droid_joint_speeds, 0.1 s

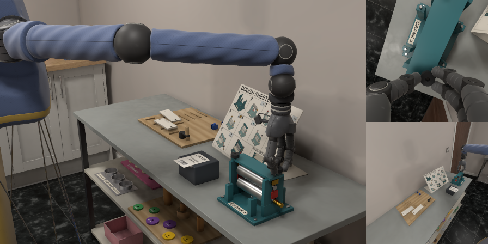R joints 99 54 -111 44 -84 14 46, 836 -813 174, -1 0 -100, 82 57 -1, 18, tips 0 -22 176, 15 18 178, -15 19 178. Torso joints 748. Base. Camera 195 -2004 812, 26 90 -34, 96 -28 -3

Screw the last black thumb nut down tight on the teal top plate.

[0.06, -0.05, -0.09, -0.04, -0.04, 0.04, 1.81, 0.98, 0.000, 0.000, 0.000, 0.000, 0.000, 0.000, 0.000, 0.000, 0.000, -0.023, 0.000, 0.000, 0.00]
